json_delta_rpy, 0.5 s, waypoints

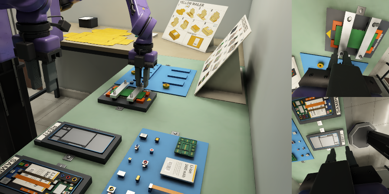R 380 -268 156, 0 0 -100, -100 0 0, 33. L 524 72 48, 0 0 -100, -100 1 0, 19. Base. Camera 785 -702 411, -27 85 -46, 95 32 4

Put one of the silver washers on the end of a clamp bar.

{"right": {"position": {"x": 0.4, "y": -0.9, "z": 0.8}, "rotation": {"roll": 0.0, "pitch": 0.3, "yaw": -0.6}}, "left": {"position": {"x": -0.6, "y": -4.4, "z": -2.0}, "rotation": {"roll": -0.3, "pitch": 0.2, "yaw": 0.9}}}
